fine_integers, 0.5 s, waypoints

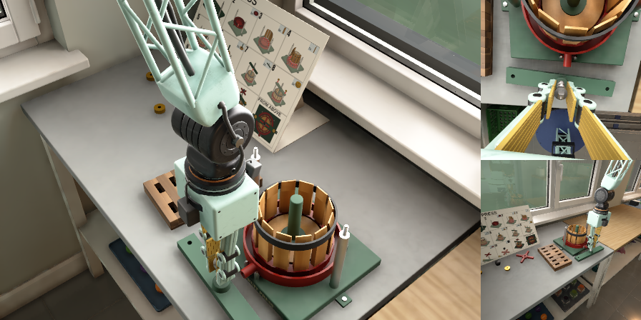R 634 48 85, -1 0 -100, -9 -100 0, 22. Base. Camera 319 -409 906, 44 55 -71, 78 -63 -1
63363,4810,8495,-31386,1345,105,2175,0,0,0

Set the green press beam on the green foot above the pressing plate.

64414,4700,22823,-31382,1344,80,1038,6,-20,1
